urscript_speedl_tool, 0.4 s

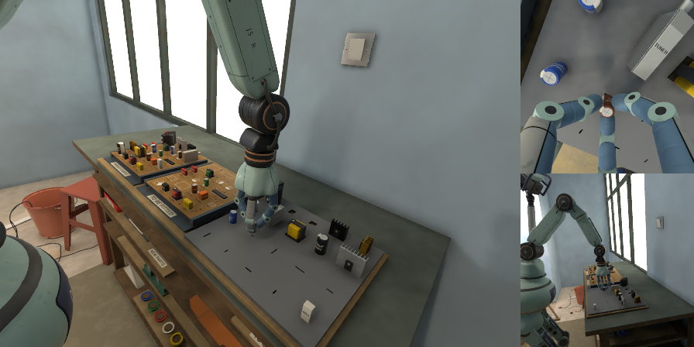R 16 341 465, 0 100 0, 76 0 -65, 13, tips 0 -14 146, 12 7 146, -13 7 146. Base. Camera 1197, 4 42 91, 100 -9 0

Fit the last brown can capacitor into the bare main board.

speedl(in_tool([0.056, -0.102, -0.062, 0.00, 0.01, -0.84]), a=5)
rq_move(255)
set_thumb([0.000, 0.000, 0.000])
set_index([0.000, 0.000, 0.000])
set_middle([0.000, 0.000, 0.000])
set_base([0.000, 0.000, 0.000])
